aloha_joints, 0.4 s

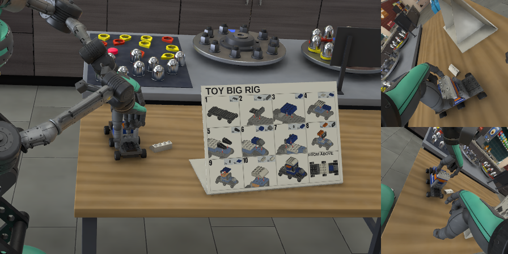R joints 30 48 -33 114 73 -72 -29, 422 -132 144, 0 0 -100, 35 94 0, 51, tips 15 2 124, 15 92 125, 6 44 74, -10 40 66, -22 39 60. L joints 60 37 -79 118 25 -90 88, 440 60 119, 0 -2 -100, -98 -19 1, 38, tips 16 -10 124, 17 -82 125, 6 -45 63, -10 -43 56, -22 -42 51. Torso joints 306. Base. Camera 350 -1650 969, 15 88 -46, 99 -12 8
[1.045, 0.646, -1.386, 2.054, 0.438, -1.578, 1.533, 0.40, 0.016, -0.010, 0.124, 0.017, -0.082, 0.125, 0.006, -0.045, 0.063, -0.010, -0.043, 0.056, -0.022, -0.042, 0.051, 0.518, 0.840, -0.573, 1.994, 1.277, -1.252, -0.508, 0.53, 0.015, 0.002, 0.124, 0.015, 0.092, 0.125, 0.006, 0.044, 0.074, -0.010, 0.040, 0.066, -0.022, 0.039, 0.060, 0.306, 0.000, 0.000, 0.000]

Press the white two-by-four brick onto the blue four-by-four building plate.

[1.027, 0.645, -1.393, 2.021, 0.442, -1.548, 1.527, 0.24, 0.018, -0.052, 0.113, 0.019, -0.044, 0.115, 0.006, -0.045, 0.063, -0.010, -0.043, 0.056, -0.021, -0.041, 0.051, 0.525, 0.835, -0.575, 1.986, 1.277, -1.256, -0.510, 0.53, 0.015, 0.002, 0.124, 0.015, 0.092, 0.125, 0.006, 0.044, 0.074, -0.010, 0.040, 0.066, -0.021, 0.039, 0.060, 0.305, 0.000, 0.000, 0.000]
